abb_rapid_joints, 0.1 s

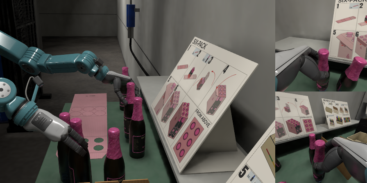R joints 37 47 -38 113 15 -71 107, 579 -260 177, 47 43 -77, 68 -74 0, 34, tips 14 22 124, 20 69 125, 3 73 125. L joints 60 7 -43 62 9 -53 91, 728 63 175, 40 -55 -74, -81 -58 -1, 34, tips 14 -21 124, 21 -68 125, 4 -73 125. Torso joints 309. Base. Camera 699 -887 540, 5 94 -33, 100 -5 2
T_ROB_R: MoveAbsJ [37.0,46.6,-38.0,113.1,15.2,-70.6,107.3], vmax, fine, tool0;
T_ROB_R: g_MoveTo 34.2;
T_ROB_R: Set_thumb [14.0,22.2,124.2];
T_ROB_R: Set_index [20.4,69.4,125.0];
T_ROB_R: Set_middle [3.3,73.5,125.5];
T_ROB_L: MoveAbsJ [59.9,6.8,-43.4,61.6,9.5,-52.9,91.1], vmax, fine, tool0;
T_ROB_L: g_MoveTo 34.2;
T_ROB_L: Set_thumb [13.7,-21.3,124.2];
T_ROB_L: Set_index [21.2,-68.4,125.0];
T_ROB_L: Set_middle [4.0,-72.5,125.2];
Set_torso [309.2];
Set_base [0.0,0.0,0.0];

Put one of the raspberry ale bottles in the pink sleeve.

T_ROB_R: MoveAbsJ [42.2,45.7,-37.1,115.3,18.9,-77.0,105.4], vmax, fine, tool0;
T_ROB_R: g_MoveTo 19.5;
T_ROB_R: Set_thumb [17.5,51.4,115.0];
T_ROB_R: Set_index [20.0,50.2,119.2];
T_ROB_R: Set_middle [4.0,62.1,122.2];
T_ROB_L: MoveAbsJ [59.7,8.4,-42.5,67.6,10.0,-57.8,91.2], vmax, fine, tool0;
T_ROB_L: g_MoveTo 18.6;
T_ROB_L: Set_thumb [17.7,-48.3,116.2];
T_ROB_L: Set_index [20.1,-51.8,120.0];
T_ROB_L: Set_middle [4.0,-64.0,122.7];
